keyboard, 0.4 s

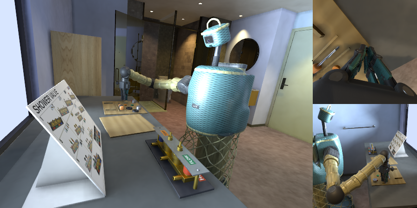R -255 321 1337, 0 100 0, 56 0 83, 8. Base. Camera 364, 2 25 97, 100 -9 0

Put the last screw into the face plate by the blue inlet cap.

> d2 r34 s5 q2 x2
